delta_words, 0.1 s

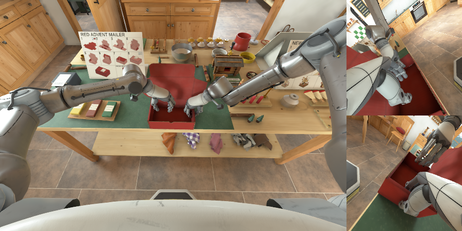R 112 629 449, 2 100 0, -100 2 4, 4, tips 17 40 133, 26 60 134, 6 61 133, -12 61 131. L -52 554 433, 1 100 0, -100 1 -4, 44, tips 14 -21 134, 25 -81 136, 7 -81 135, -11 -82 131. Base. Head 0 54. Camera 1428, 0 82 58, 100 0 0

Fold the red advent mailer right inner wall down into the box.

R right 1 tipaway 0 close 4t492530485i497488496m500493498r501495498 L right 0 open 1t500500500i500500500m500500500r500500500 B500500500
